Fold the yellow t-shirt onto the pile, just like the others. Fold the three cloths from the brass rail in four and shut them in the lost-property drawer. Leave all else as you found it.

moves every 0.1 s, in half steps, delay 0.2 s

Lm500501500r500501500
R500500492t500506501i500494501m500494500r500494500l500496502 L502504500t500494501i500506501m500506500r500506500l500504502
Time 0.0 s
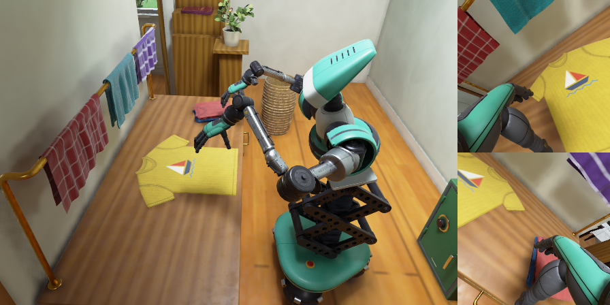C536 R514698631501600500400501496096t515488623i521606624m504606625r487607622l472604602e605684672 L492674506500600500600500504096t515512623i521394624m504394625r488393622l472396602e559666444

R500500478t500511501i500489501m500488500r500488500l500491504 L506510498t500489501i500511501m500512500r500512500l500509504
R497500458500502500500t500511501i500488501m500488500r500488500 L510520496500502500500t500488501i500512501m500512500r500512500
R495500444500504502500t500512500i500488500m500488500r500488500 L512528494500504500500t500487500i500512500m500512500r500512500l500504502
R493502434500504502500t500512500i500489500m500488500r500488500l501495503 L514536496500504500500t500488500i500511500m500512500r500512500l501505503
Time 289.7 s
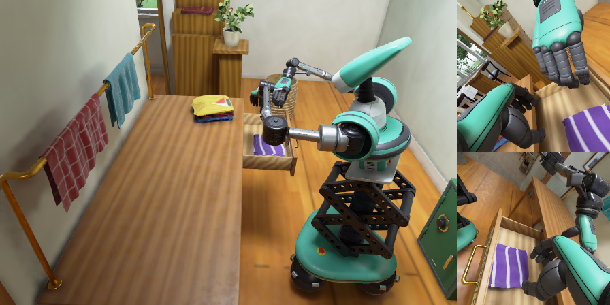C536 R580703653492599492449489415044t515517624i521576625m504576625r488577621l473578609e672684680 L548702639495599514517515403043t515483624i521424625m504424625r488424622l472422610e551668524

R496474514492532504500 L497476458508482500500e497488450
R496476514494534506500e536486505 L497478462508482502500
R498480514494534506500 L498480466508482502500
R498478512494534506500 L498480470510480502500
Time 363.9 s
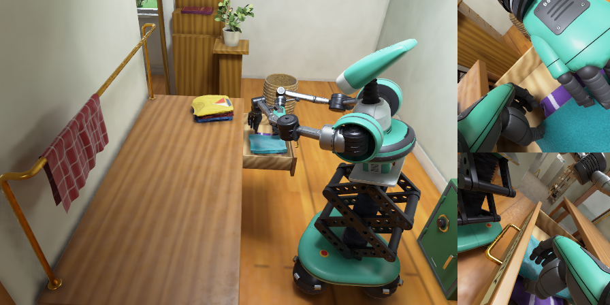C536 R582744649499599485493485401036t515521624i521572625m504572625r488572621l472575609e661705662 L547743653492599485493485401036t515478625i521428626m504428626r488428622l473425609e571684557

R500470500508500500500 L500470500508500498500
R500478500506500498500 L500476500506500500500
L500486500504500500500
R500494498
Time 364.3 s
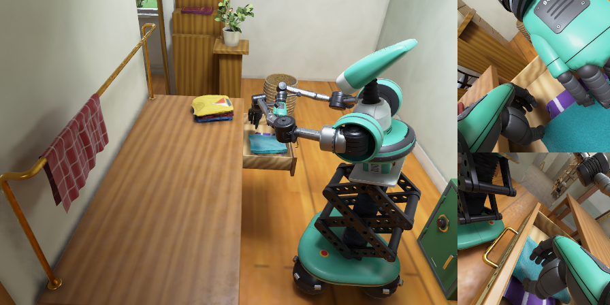C536 R583738649499600491493491401036t515521624i521572625m504572625r488572621l472575609e661703664 L547737653492599491493491401036t515478625i521428626m504428626r488428622l473425609e568683552

hold
hold
R502488500502500500500t500497500i500503500m500504500r500504500l500503500 L500488498t500502500i500499500m500498500r500498500l500498500
R502474498t500496500i500504500l500504500 L500474498502500500500t500504500i500496500m500496500r500496500l500496500
R500458496504500500500 L500456496504500500500
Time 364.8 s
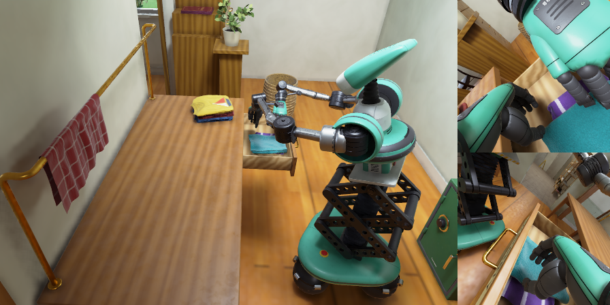C536 R582737649500600491493491401036t515521624i521572625m504572625r488572621l472575609e661703664 L547736653492599492492491401036t515478625i521428626m504428626r488428622l473425609e567683552

R500448494504500500500 L502448494506500500500
R500440492506500500500 L500442492506500500500
R500438488506500500500 L498440488506500500500e482472478
R498440484506500500500 L500440484
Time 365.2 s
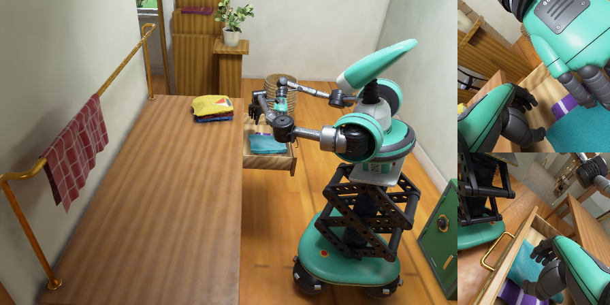C536 R583729648500600494493494400043t515518624i521576625m504576625r488576621l472579609e660700665 L547727652492600495492495400043t515482625i521424626m504424626r488424622l473422609e564680549

R500442480e492468512 L498440480504500500500
R500444472502500500500e494462514 L500444472
R498444466502500500500e492468508 L498446466502500498500
R497450460502500500500 L497448462502500498500
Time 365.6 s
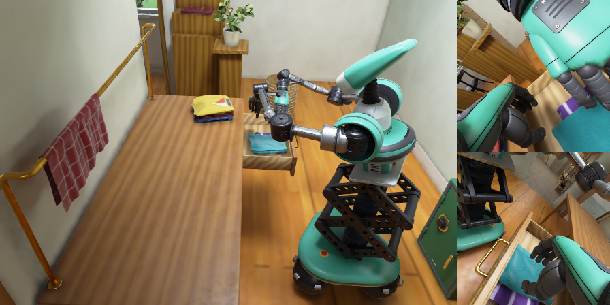C536 R582717645500600498493498400043t515518624i521576625m504576625r488576621l472579609e658694667 L546715649492600499492498400043t515482625i521424626m504424626r487424622l473422609e561675543

R497456460502500500500 L497456460502500500500
R497466464502500500500 L497466464502500500500
R500474472 L500474472
R500486484 L500486486
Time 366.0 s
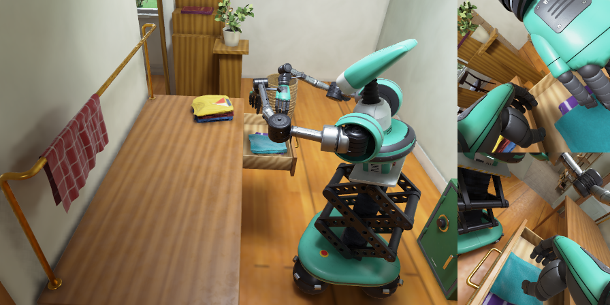C536 R582707637500600499493499400043t515518624i521576625m504576625r488576621l472579609e655691667 L546706641492600500493500400043t515482625i521424626m504424626r488424622l473422609e557672535

L500494496
hold
hold
R500494502500506500500 L498494492502496500500
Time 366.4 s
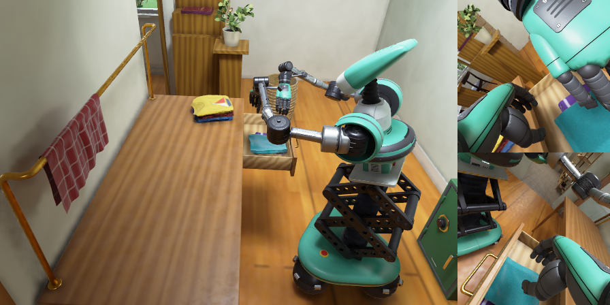C536 R581705634500600500493500400043t515518624i521576625m504576625r488576621l472579609e654690666 L546703639493600500493500400043t515482625i521424626m504424626r488424622l473422609e557672533

R500488506498514502500 L494488484504492500500
R500482510496522504500 L490480474508488500500
R500478512494526504500 L488476468508484500500
R500476514494530504500 L485472464508482500500
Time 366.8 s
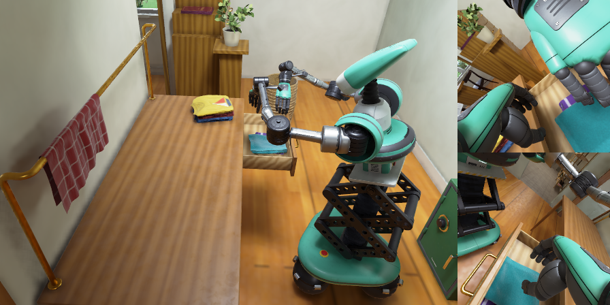C536 R581703635499600499487499401043t515518624i521576625m504576625r488576621l472579609e656690667 L545702637493600502496502400043t515482625i521424626m504424626r488424622l473422609e556672529

R498474514494532504500 L485470462510480498500
R498474514494534504500 L483470462510480498500
R500472514492534504500 L485472462510480500500
R500474514492534504500 L485472462508480500500e497488454
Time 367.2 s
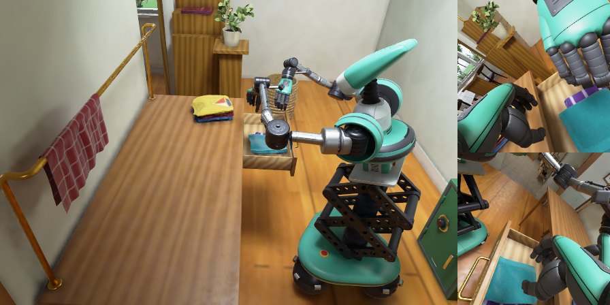C536 R581698638496600495466494406043t515518624i521576625m504576625r488576621l472579609e661690670 L542696630493599508509509401043t515482625i521424626m504424626r488424622l473422609e554671520

R500474514492534504500 L487474464508480500500
R500476512494534504500 L487474464510480500500
R500476512494534504500 L489476464510480500500
R502476512494534504500 L491476464510480500500
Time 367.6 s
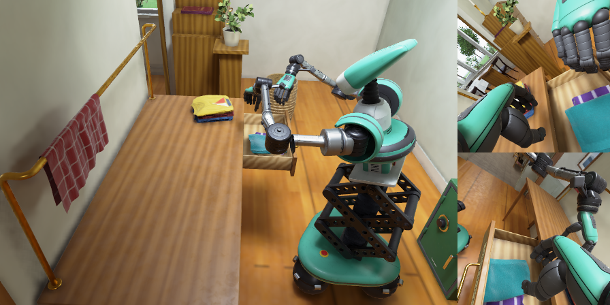C536 R581693641492599492444488418043t515518624i521576625m504576625r488576621l472579609e667690672 L539691623491599513523515404043t515482625i521424626m504424626r488424622l473422609e553669510

R502476512492534504500e534492512 L494476466508480500500
R502478510492534504500 L494478468508480498500
R500478510494534504500 L496478470510480498500
R500480508496534506500 L500480470510480500500
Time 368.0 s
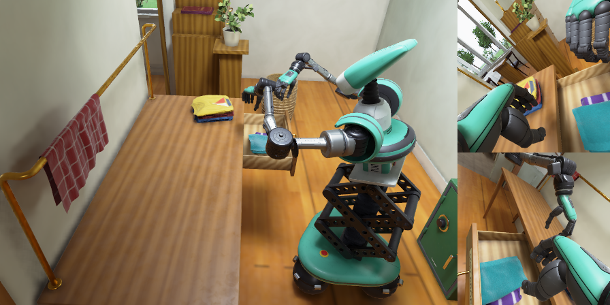C536 R581688643487599489427483434043t515518624i521576625m504576625r488576621l472579609e673689674 L537686616489598519537522410043t515482625i521424626m504424626r488424622l473422609e554669502

R502480508496534508500 L502480468508482504500
R504480508498532510500 L504482470506486506500
R504478508500532512500 L504482472506488506500
R504480506500532514500 L504482472508488506500
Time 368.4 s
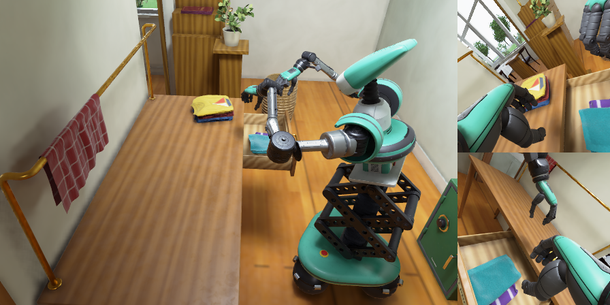C536 R580684645480597490414478454043t515518624i521576625m504576625r488576621l472579609e679688675 L536682610485596524548528417043t515482625i521424626m504424626r488424622l473422609e555669496

R504480506500532514500 L502482472508486506500
R504482506500532512500 L502484472506488506500
R504482506500534512500 L504484474506488508500
R504482506500534512500 L504484474506488508500
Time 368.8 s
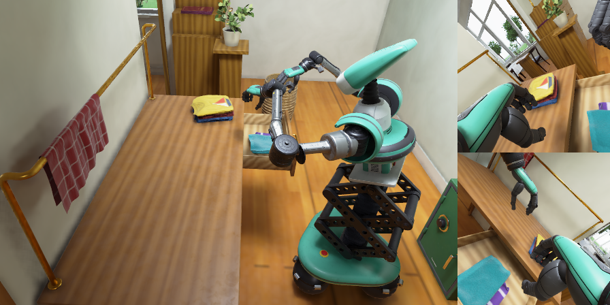C536 R581680646469595496408470475043t515518624i521576625m504576625r488576621l472579609e686686676 L536678604479594527554535424043t515482625i521424626m504424626r488424622l473422609e557668490

R504482504500532512500 L504484474508488506500e510492474
R504484504500532512500 L504484474508486506500
R504484504500532512500 L504484474508486506500
R504484504500534512500 L504486476506488508500
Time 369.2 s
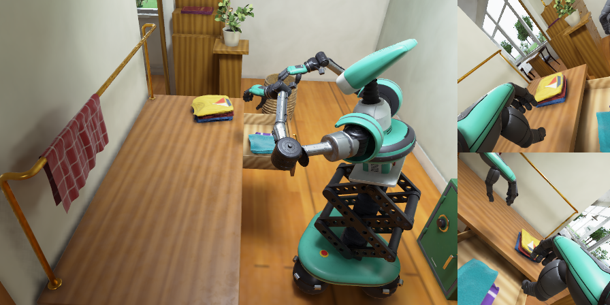C536 R581677648462592505408462496043t515518624i521576625m504576625r488576621l472579609e688685676 L536675599472591530559541431043t515482625i521424626m504424626r488424622l473422609e558667485

R504484504500534512500 L504488476506488508500
R504484502500532512500 L504490478506488506500
R504484502502532512500 L504488478508488506500
R504486502502532512500 L504488478508486506500
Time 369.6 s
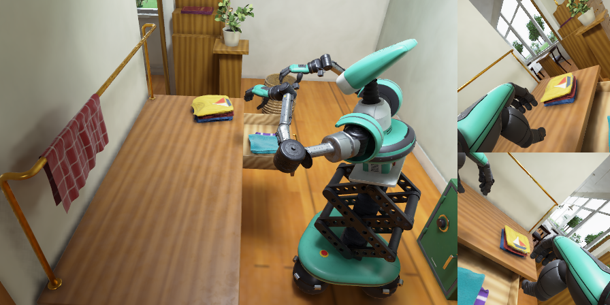C536 R582673649456589514413454518043t515518624i521576625m504576625r488576621l472579609e687685676 L537672594464588532563548439043t515482625i521424626m504424626r488424622l473422609e560667481

R504486500500532512500e470496498 L506490478506488506500
R504488500500532512500 L504492480506488506500
R504488500500530510500 L504492482506488506500
R504492500500522508500 L504494486504490506500
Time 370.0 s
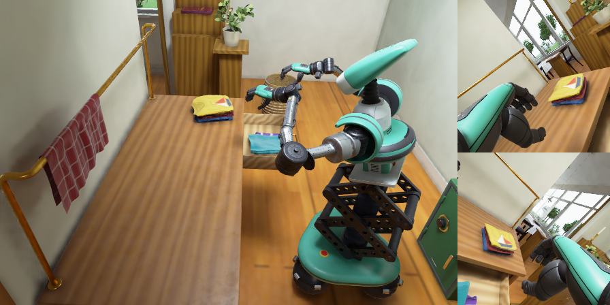C536 R582670650453585525423447536043t515518624i521576625m504576625r488576621l472579609e681685676 L537670589458584533566554447043t515482625i521424626m504424626r488424622l473422609e561667478

R502494500500516506500 L502494490502494504500
R502496500500510504500
hold
hold
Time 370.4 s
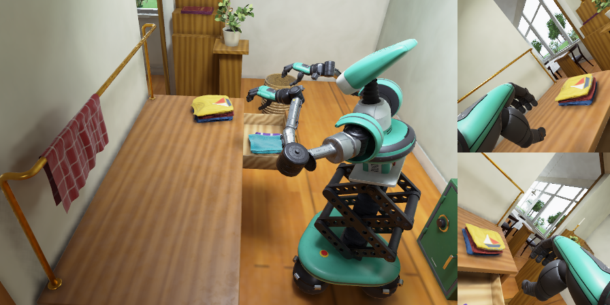C536 R583669650453582532433443547043t515518624i521576625m504576625r488576621l472579609e676685675 L538669587453582533567557452043t515482625i521424626m504424626r488424622l473422609e562667478

hold
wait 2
B502503502
B505509505
B508517510
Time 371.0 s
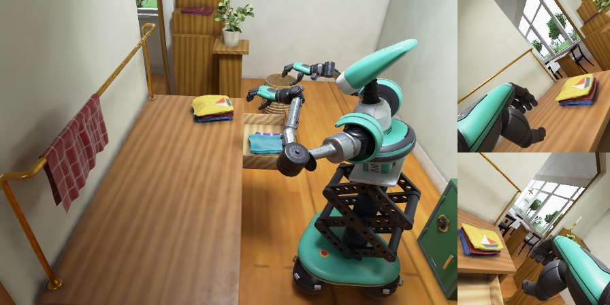C536 R583669650453582533433443548043t515518624i521576625m504576625r488576621l472579609e675685675 L538669587453582533567557452043t515482625i521424626m504424626r488424622l473422609e562667477

B512524514
L496502494502500500500 B515530518
B519536522
B521543525
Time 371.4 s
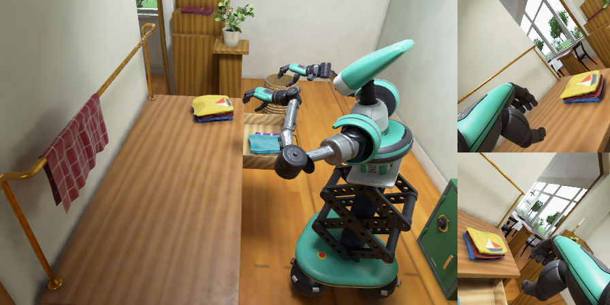C536 R573669643452582531432442546043t515518624i521576625m504576625r488576621l472579609e662685670 L530669578452582531568557454043t515482625i521424626m504424626r488424622l473422609e556667468

B524548529
B525553531
B528557534
B529561536
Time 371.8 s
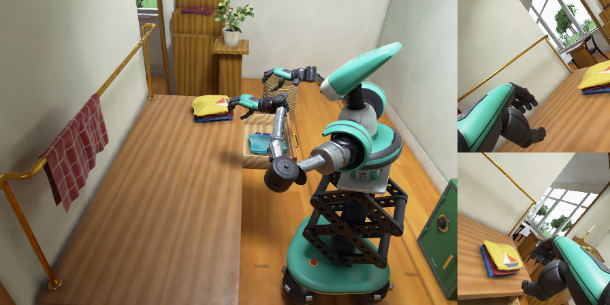C536 R549669625450582528429443540043t515518624i521576625m504576625r488576621l472579609e634685657 L510669557450582528571558460043t515482625i521424626m504424626r488424622l473422609e544667448

B531564539
B532567540
B533569541
B533569541
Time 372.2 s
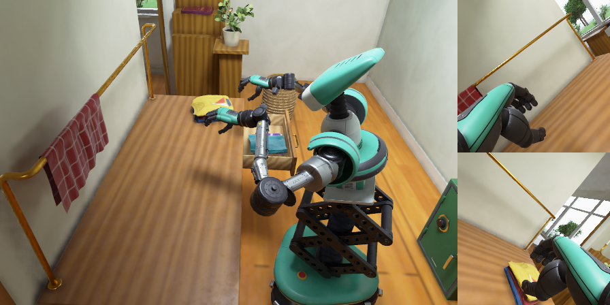C536 R518669597447582522425443533043t515518624i521576625m504576625r488576621l472579609e598685637 L487669525447582523575558468043t515482625i521424626m504424626r488424622l473422609e531667419

B533569541
R502498500 B533569540
B532568540
B531565539
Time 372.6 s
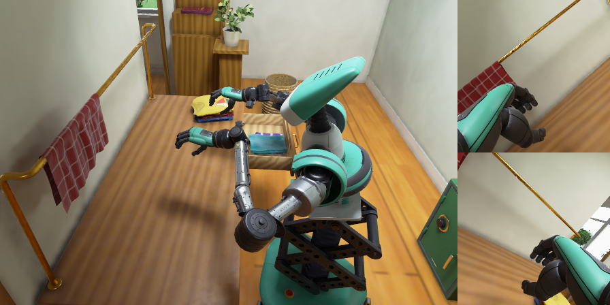C536 R486669561445582516422443524043t515518624i521576625m504576625r488576621l472579609e562685610 L464669486445582517578558477043t515482625i521424626m504424626r488424622l473422609e521667386

B530562537
B528558535
B526554532
B524549530
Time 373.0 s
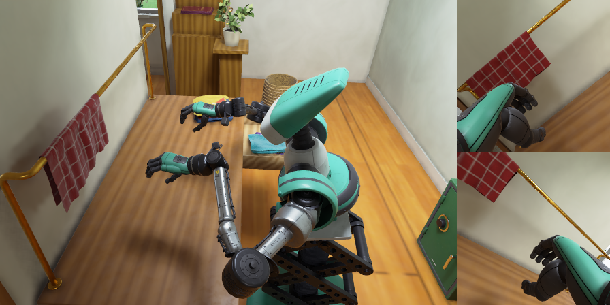C536 R461669524444582510419443515043t515518624i521576625m504576625r488576621l472579609e532685583 L447669447443582511580558485043t515482625i521424626m504424626r488424622l473422609e515667355

B522544526
B519538523
B516532519
B513525515
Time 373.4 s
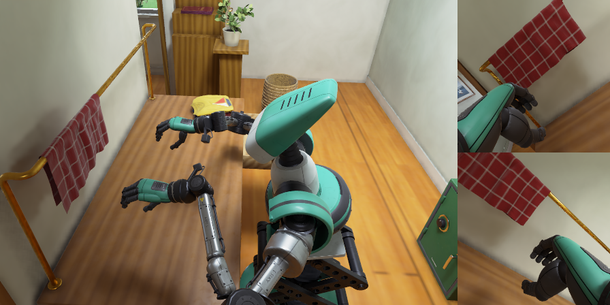C536 R445669495443582506418443508043t515518624i521576625m504576625r488576621l472579609e512685561 L437669418443582506581558492043t515482625i521424626m504424626r488424622l473422609e513667333

B509518511
B506511507
hold
hold
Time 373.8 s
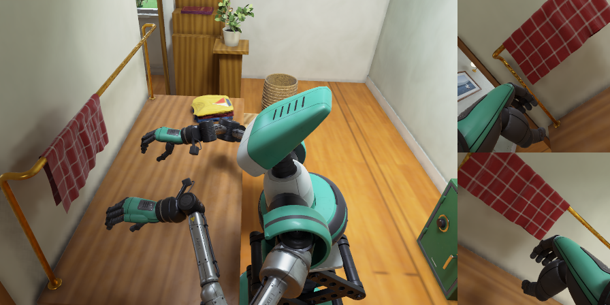C536 R438669481443582503418443505043t515518624i521576625m504576625r488576621l472579609e504685550 L433669403443582504582558495043t515482625i521424626m504424626r488424622l473422609e512667323

hold
hold
hold
hold
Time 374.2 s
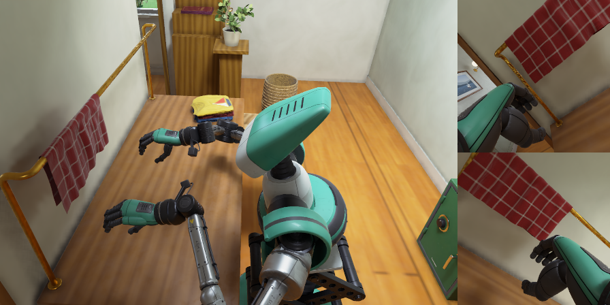C536 R438669481443582503418443505043t515518624i521576625m504576625r488576621l472579609e503685550 L433669403442582503582558495043t515482625i521424626m504424626r488424622l473422609e512667322

hold
hold
hold
R502490500e500502494 L502490500e498502502
R504476500e502498488 L504476500e498500504
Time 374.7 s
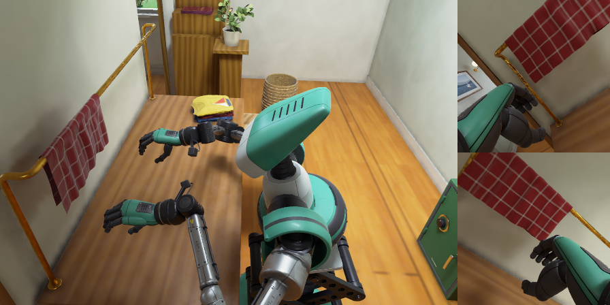C536 R438669480443582503418443505043t515518624i521576625m504576625r488576621l472579609e503685550 L433669402442582503582558495043t515482625i521424626m504424626r488424622l473422609e512667322

R504462500500500502500e508488484 L504462500500500502500e502488508
R504454500e512476486 L504454500e506478508
R504446500e512470484 L504446500e504472510
R502442500e508466482 L502442500e502470512
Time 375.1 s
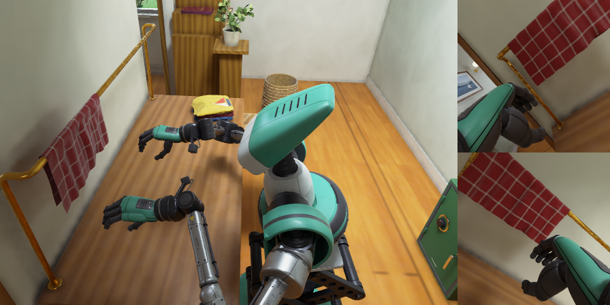C536 R438663480442581503419442505043t515518624i521576625m504576625r488576621l472579609e504683547 L434663402442581503581558495043t515482625i521424626m504424626r488424622l473422609e512665324

R500450500e512466486 L500450500e504470510
R500454500e514464488 L500454500e506468510
R500454500e516462490 L500454500e508466508
R500454500e516460492 L500454500e508464508
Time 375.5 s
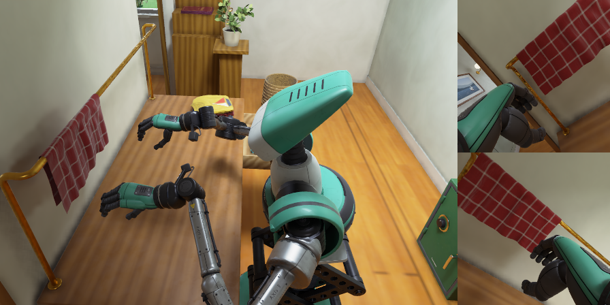C536 R439652480442581503419442505043t515518624i521576625m504576625r488576621l472579609e506676544 L434652402442581503581558495043t515482625i521424626m504424626r488424622l473422609e513659326

R500456500e514462492 L500456502e508464508
R500456500e512464490 L500456500e506466508
R500460500e512466492 L498458500e508468508
R500460500e512466492 L500460500e506470508
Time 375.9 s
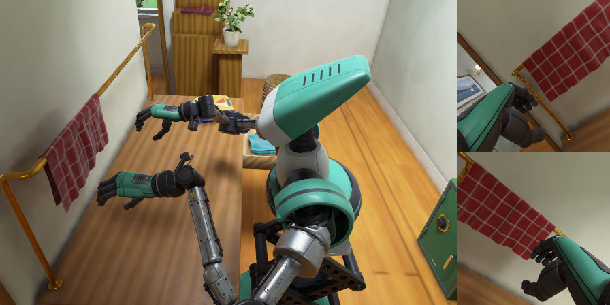C536 R439642480442581503419442505043t515518624i521576625m504576625r488576621l472579609e509668542 L434642402442581503581558495043t515482625i521424626m504424626r488424622l473422609e514651328

R500460500e510466490 L500460500e506470508
R498458500e510466490 L500458500e506470508
R498458500e510466488 L500458502e504470510
R500460500e510466488 L500460500e504472510
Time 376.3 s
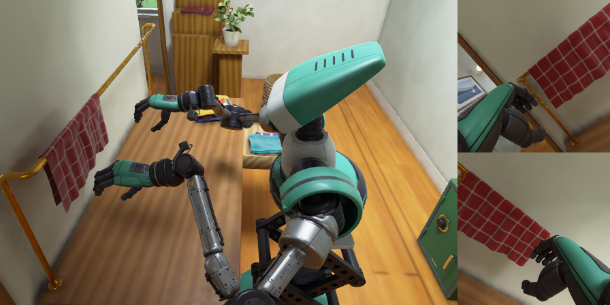C536 R438634480442581503419442505043t515518624i521576625m504576625r488576621l472579609e511661540 L434634402442581503581558495043t515482625i521424626m504424626r488424622l473422609e516645329

R500462500e510470488 L498464500e504474510
R498462500e508470486 L498462500e502478512
R498464500500500498500e508474484 L498464500500500500500e502480514
R498474500e514478486 L498472500e506484512
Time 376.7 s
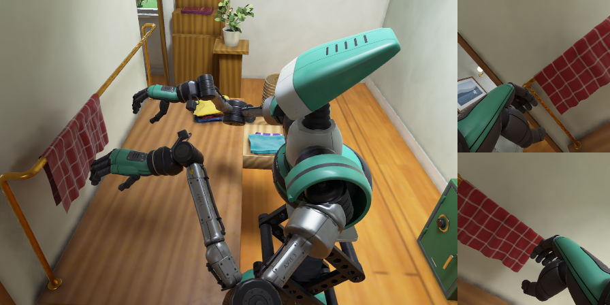C536 R438626480442581503419442505043t515518624i521576625m504576625r488576621l472579609e513654538 L434626402442581503581558495043t515482625i521424626m504424626r488424622l473422609e516640331

R500484500e512492486 L498484500e504496512
R500496500e506504488 L500496500e502508510
hold
hold
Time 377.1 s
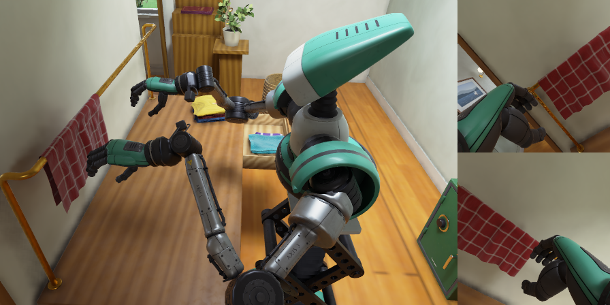C536 R438621480443582503418443505043t515518624i521576625m504576625r488576621l472579609e515652535 L433621402442581503581558495043t515482625i521424626m504424626r488424622l473422609e517639334

L500496500500500500500
hold
R500494502t500498500i500502500m500502500r500503500l500502500 L498492502t500503500i500498500m500498500r500497500l500498500
R492486504500500496500 L488482510500500504500
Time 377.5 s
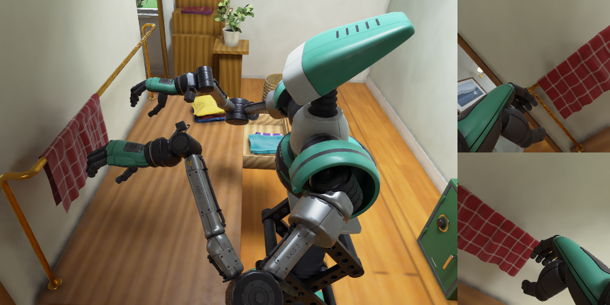C536 R438622480443582503418443505043t515518624i521576625m504576625r488576621l472579609e515653535 L433622402442582503582558495043t515482625i521424626m504424626r488424622l473422609e517639334

R480478508500500490500m500502500r500502500 L476472518500500506500t500502500r500498500
R470468512500498486500 L464462527500498510500
R462464517500498484500 L456458531500498512500
R454462517500498482500 L452458535500498514500
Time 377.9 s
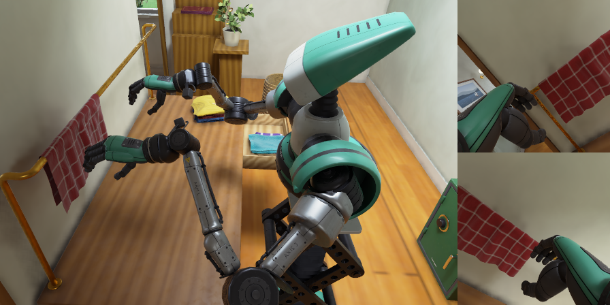C536 R435619481447584503416446505047t515516624i521578625m504578625r488579621l472580609e511649533 L430618405440580503580560495048t515485625i521422626m504422626r487421622l473420609e513638338

R450462515500498482500 L450460531500500514500
R446468513500498482500 L450468525500500514500
R442474511500500480500 L452478517502498514500
R440482509500500478500 L452490513502498512500
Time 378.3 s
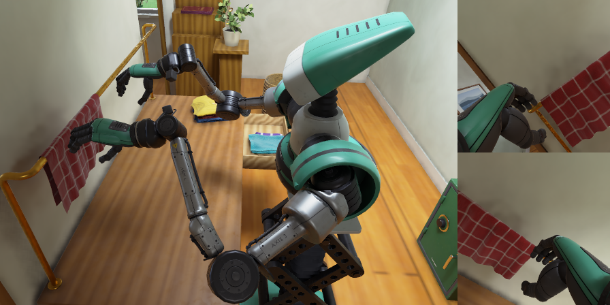C536 R426612485458591502409458504047t515516624i521578625m504578625r488579621l472580609e504639527 L420609411433574503574567496048t515485625i521422626m504422626r487421622l473420609e505637347

R438484507500500478500 L452496509500500508500
R432488505500500476500 L452500505
R430490503500500476500 L456502503e488490516
R430494503500500478500 L458506501
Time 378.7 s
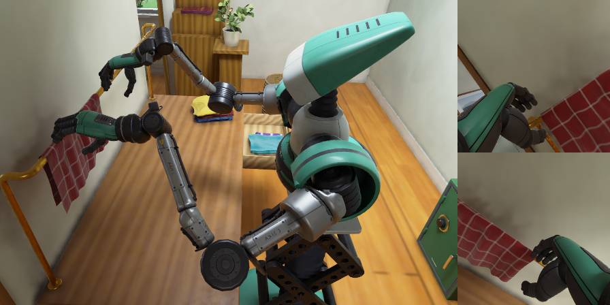C536 R414609487473596501404473503047t515516624i521578625m504578625r488579621l472580609e497627519 L410607414429570503570571497048t515485625i521422626m504422626r487421622l473420609e502637352

R436496503500500480500 L464508501
R448498501500500484500 L472510500
R466498500500500490500 L482508500
R484498500
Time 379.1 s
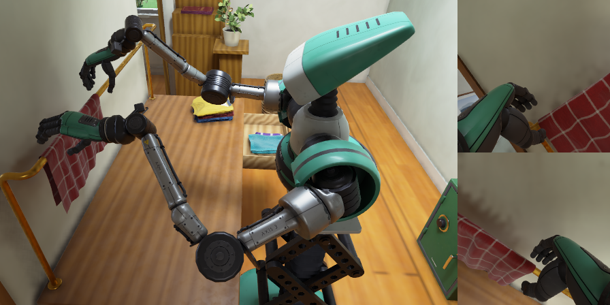C536 R401608487490600500401490503047t515516624i521578625m504578625r488579621l472580609e494610508 L401609414429570503570571497048t515485625i521422626m504422626r487421622l473420609e501636355

hold
hold
hold
R496504502 L498502500500500502500
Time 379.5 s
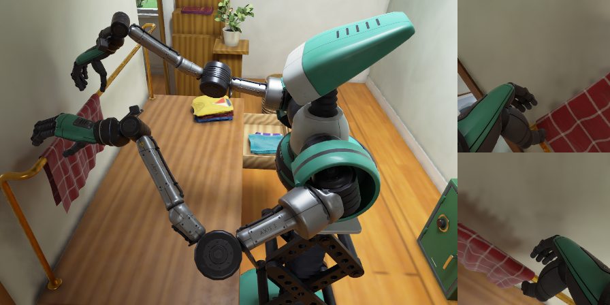C536 R398608487493600500400493503047t515516624i521578625m504578625r488579621l472580609e494607505 L400610414428570503570572497048t515485625i521422626m504422626r487421622l473420609e500636355

R494506500 L496508500500500504500
R492512500 L492512500500500506500
R494514500 L490514500500500508500
R494520500 L488516500500500508500
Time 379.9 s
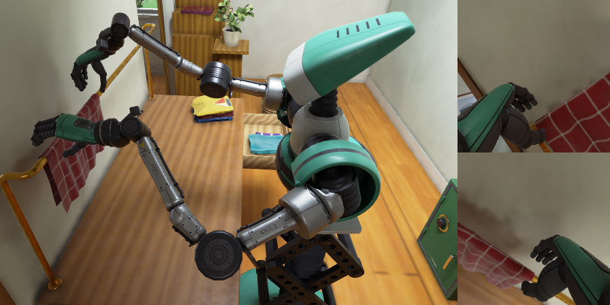C536 R397608487493600500400493503047t515516624i521578625m504578625r488579621l472580609e494607505 L399611414427568503568573497048t515485625i521422626m504422626r487421622l473420609e501637355

R496520500 L488516502500500508500
R496522500 L486514500
R498522502 L486514500
R498520502 L486512500
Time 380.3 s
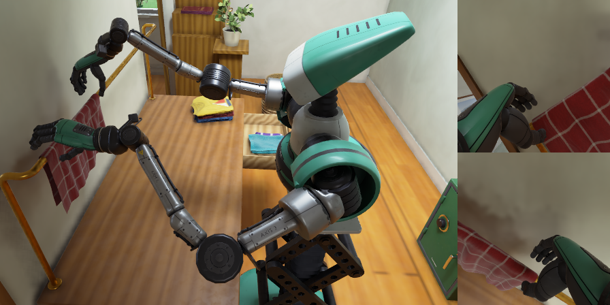C536 R396613487493600500400493503047t515516624i521578625m504578625r488579621l472580609e494610505 L396614414424564503564577497048t515485625i521422626m504422626r487421622l473420609e502640356

R500518500 L488510502
R500516500 L490506500
R502512500 L494504500
hold
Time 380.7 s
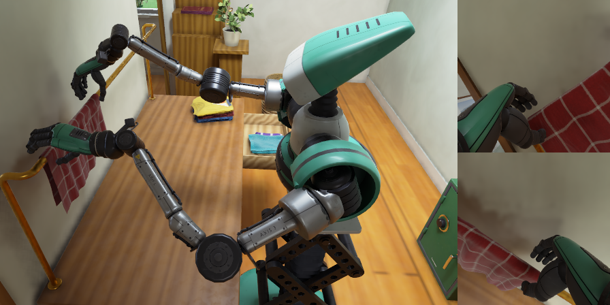C536 R396617487493600500400493503047t515516624i521578625m504578625r488579621l472580609e494614507 L393617414424564503564576497048t515485625i521422626m504422626r487421622l473420609e501640357

L498500500
hold
hold
R500500500t500503500i500498500m500497500r500497500l500496500 Lt500496500i500504500m500503500r500503500l500504500
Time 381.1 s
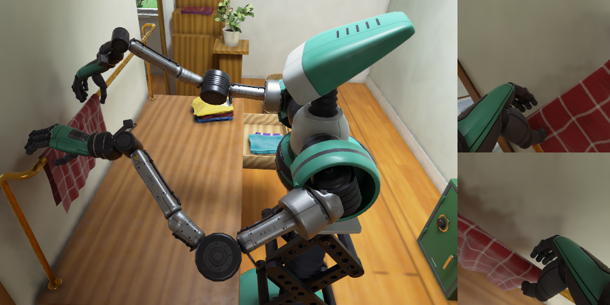C536 R396618488493600500400493503047t515516624i521578625m504578625r488579621l472580609e494614507 L392617414423564503564577497048t515485625i521422626m504422626r487421622l473420609e501640357

Rt500505500i500495500m500495500r500495500l500494500 Lt500494500i500506500m500506500r500505500l500506500
Rt500505500l500494500 Li500507500r500505500l500506500
R500500498t500504500i500496500m500495500r500495500l500494500 Lt500495500i500507500m500506500r500506500l500506500
Rt500504500i500496500m500495500r500495500l500494500 Lt500495500i500508500m500506500r500506500l500506500
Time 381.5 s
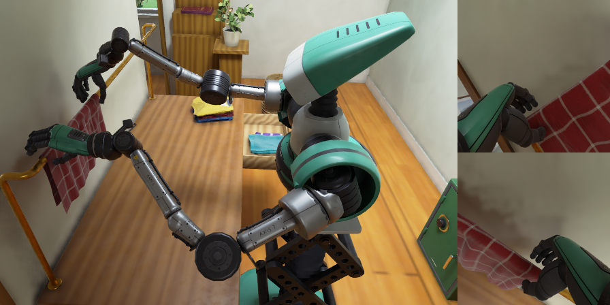C536 R396618488493600500400493503039t515520624i521574625m504574625r488575621l472575609e494614507 L392617414423564503564577497038t515480625i521427626m504427626r487426622l472425609e501640357

Ri500496500m500495500r500495500l500495500 Li500508500m500506500r500506500l500505500
Rt500504500i500496500m500495500r500495500l500495500 Lt500495500i500508500m500506500r500506500l500505500
Rt500504500i500496500m500495500r500496500l500495500 Lt500495500i500508500m500506500r500506500l500505500
Rt500504500i500496500m500495500r500495500l500495500 Lt500495500i500508500m500506500r500506500l500505500
